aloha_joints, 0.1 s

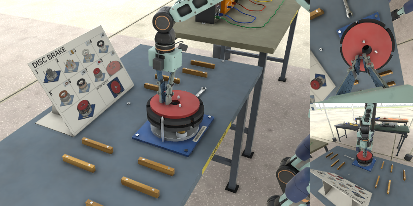R joints -43 47 -26 79 22 58 109, 554 265 137, 0 0 -100, -99 12 0, 12. Torso joints 395. Base. Camera 102 1173 758, 40 -74 -53, -89 -46 -3
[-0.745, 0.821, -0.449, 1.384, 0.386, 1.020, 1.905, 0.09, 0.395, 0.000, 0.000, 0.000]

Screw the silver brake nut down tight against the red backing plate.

[-0.744, 0.819, -0.449, 1.386, 0.386, 1.019, 1.903, 0.19, 0.395, 0.000, 0.000, 0.000]
